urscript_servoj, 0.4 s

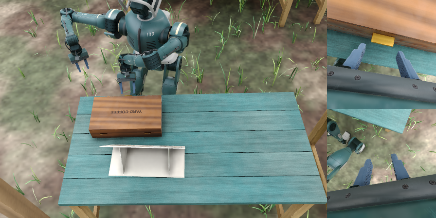R joints 116 89 -106 131 99 -88 -8, 331 -326 189, 11 13 -99, 77 -64 0, 42. L joints 107 -9 -116 115 74 -83 146, 341 -28 87, 49 19 -85, 35 -94 -1, 68. Torso joints 371. Base. Camera 1349 658 1558, -53 -24 -82, -35 94 -4
servoj([2.0268, 1.5503, -1.8432, 2.2835, 1.7206, -1.5360, -0.1338]) # right
rq_move(157) # right
servoj([1.8625, -0.1583, -2.0293, 2.0064, 1.2961, -1.4557, 2.5533]) # left
rq_move(98) # left
set_torso([0.371])
set_base([0.000, 0.000, 0.0000])

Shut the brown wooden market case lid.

servoj([2.0268, 1.5514, -1.8429, 2.2838, 1.7205, -1.5364, -0.1343]) # right
servoj([1.9401, -0.0656, -1.7722, 2.0495, 1.5500, -1.5165, 2.4444]) # left
set_base([0.000, 0.000, 0.0001])
